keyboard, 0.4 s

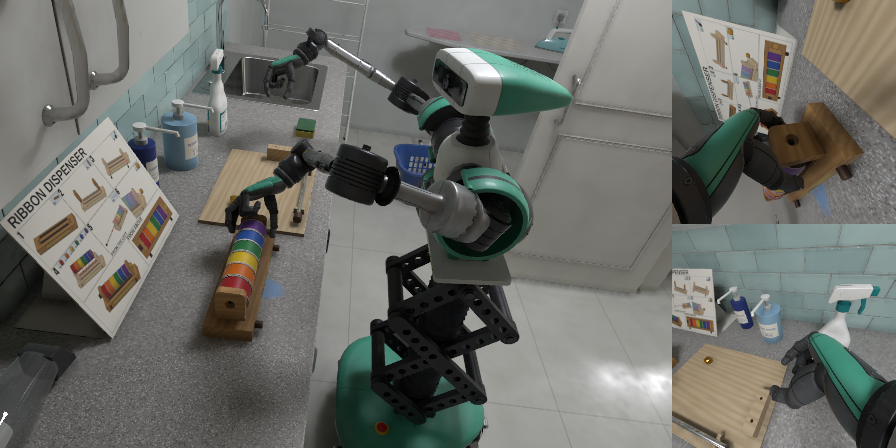R -106 611 1479, -3 77 -64, -100 0 4, 22, tips 15 21 125, 15 73 125, 6 43 74, -10 40 66, -21 39 60. L -107 735 943, -3 72 -70, 100 0 -4, 80, tips 15 1 124, 24 -94 126, 6 -94 125, -10 -40 66, -22 -39 59. Base. Camera 1725, 8 59 80, 99 -13 0

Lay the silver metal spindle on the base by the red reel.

L> d6 r36 w21 i4
